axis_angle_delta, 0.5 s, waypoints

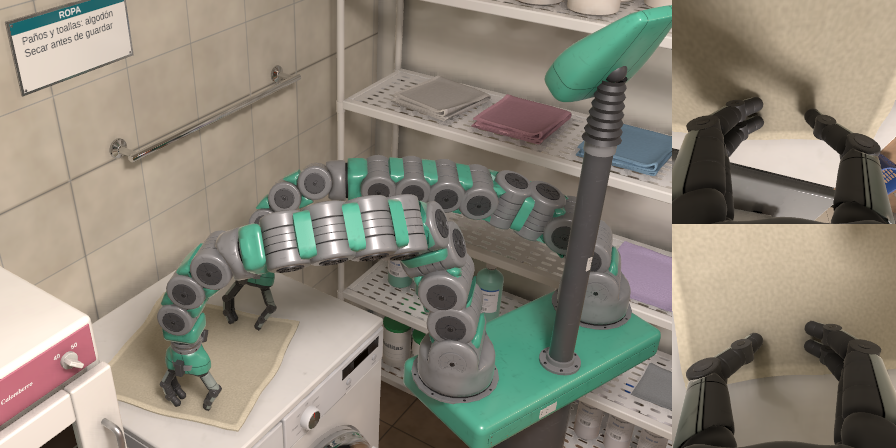R 453 509 870, -18 38 -91, 78 62 10, 46, tips 0 -32 145, 12 31 147, -12 31 147. L 281 723 868, 1 1 -100, -79 -61 -1, 45, tips 0 32 145, 12 -31 147, -12 -31 147. Camera -900 1138 2051, 71 -46 -53, -55 -84 0

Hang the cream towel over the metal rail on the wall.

right position: 0.0 0.1 -0.2; rotation: -0.02 -0.89 -0.46 0.2; gripper: 3.4; thumb: 0.0 0.6 0.0; index: 0.0 -0.7 0.0; middle: 0.0 -0.6 0.0
left position: 0.0 0.0 -0.1; gripper: 3.4; thumb: 0.0 -0.6 0.0; index: 0.0 0.6 0.0; middle: 0.0 0.5 0.0
